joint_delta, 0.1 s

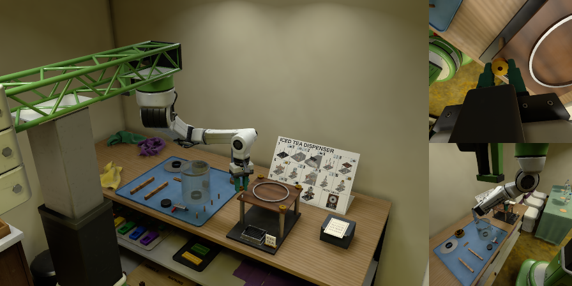R joints -24 54 95 119 -56 -103 -144, 571 -235 200, -1 0 -100, 79 -62 -1, 27. Torso joints 611. Base. Camera -685 -869 1073, 77 47 -42, 51 -86 -2

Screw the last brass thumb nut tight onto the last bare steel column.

R504498498495505501496473
